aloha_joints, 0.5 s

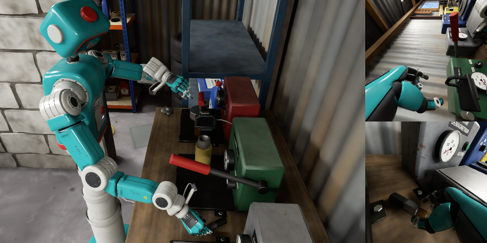R joints 26 20 6 65 6 -40 65, 457 -301 26, 54 31 -79, 49 -87 0, 17, tips 10 12 82, 10 49 83, 4 29 49, -7 26 44, -14 26 39. L joints 63 33 -50 124 31 -59 9, 389 -8 293, 72 -17 -68, -31 79 -53, 25, tips 10 -7 82, 10 -55 83, 4 -28 49, -7 -27 43, -14 -26 39. Torso joints 439. Camera 399 -758 720, -3 82 -57, 100 4 1
[1.100, 0.572, -0.877, 2.170, 0.548, -1.030, 0.159, 0.40, 0.010, -0.007, 0.082, 0.010, -0.055, 0.083, 0.004, -0.028, 0.049, -0.007, -0.027, 0.043, -0.014, -0.026, 0.039, 0.456, 0.342, 0.103, 1.129, 0.112, -0.700, 1.126, 0.27, 0.010, 0.012, 0.082, 0.010, 0.049, 0.083, 0.004, 0.029, 0.049, -0.007, 0.026, 0.044, -0.014, 0.026, 0.039, 0.439]

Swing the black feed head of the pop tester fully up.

[1.274, 0.490, -1.043, 2.074, 0.642, -1.090, -0.107, 0.35, 0.010, -0.009, 0.082, 0.009, -0.053, 0.083, 0.004, -0.028, 0.049, -0.007, -0.026, 0.044, -0.014, -0.025, 0.039, 0.455, 0.342, 0.103, 1.130, 0.113, -0.700, 1.126, 0.28, 0.010, 0.012, 0.082, 0.010, 0.050, 0.083, 0.004, 0.029, 0.049, -0.007, 0.026, 0.044, -0.014, 0.025, 0.039, 0.439]
